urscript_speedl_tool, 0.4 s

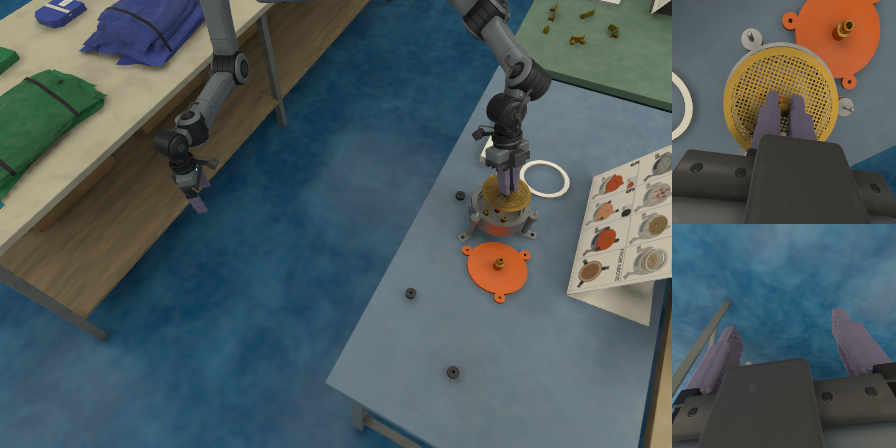R -454 1011 765, 11 99 -8, -11 10 99, 94. L 400 891 672, 19 90 -40, -90 0 -43, 13. Base. Camera 1041, -4 84 54, 100 5 0

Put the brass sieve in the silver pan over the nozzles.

speedl(in_tool([0.000, 0.000, 0.000, 0.00, 0.00, 0.00]), a=5) # right
rq_move(0) # right
speedl(in_tool([-0.027, 0.004, 0.062, 0.00, 0.00, 0.00]), a=5) # left
rq_move(254) # left
set_base([0.000, 0.000, 0.000])
